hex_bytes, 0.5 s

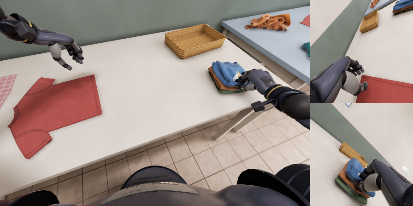R 370 397 387, -6 82 57, -18 -57 80, 0, tips 18 38 125, 18 55 127, 4 49 125, -12 47 122, -28 49 109. L -305 296 391, 0 100 0, -50 0 -87, 30, tips 15 -24 124, 21 -69 125, 4 -69 125, -13 -69 122, -28 -72 109. Base. Head -5 55. Camera 458, 0 82 57, 100 0 0

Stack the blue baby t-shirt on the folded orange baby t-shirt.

85A8007EE80980B840FFF800800800800800800800800800800800800800800800800800800800800800ADE800800800800800800800800800800800800800800800800800800800800
